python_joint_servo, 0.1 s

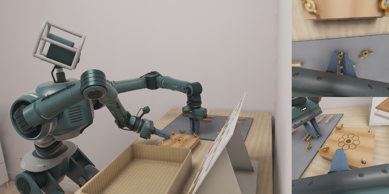R joints 115 -5 -126 112 -151 65 126, 471 108 48, 82 35 -46, 39 -92 0, 0. L joints 95 38 -98 72 -84 88 -78, 560 252 20, -2 0 -100, -93 37 2, 14. Torso joints 245. Base. Camera 871 -953 493, -41 89 -22, 91 40 -9
right.servo_j([2.010, -0.081, -2.194, 1.955, -2.630, 1.126, 2.206])
right.gripper.move(0.000)
left.servo_j([1.662, 0.655, -1.709, 1.252, -1.464, 1.538, -1.363])
left.gripper.move(0.014)
torso.move(0.245)
base.move(0.000, 0.000, 0.000)

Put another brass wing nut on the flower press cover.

right.servo_j([1.991, -0.087, -2.209, 1.938, -2.598, 1.086, 2.189])
left.servo_j([1.660, 0.650, -1.709, 1.240, -1.462, 1.540, -1.370])
left.gripper.move(0.000)
torso.move(0.244)
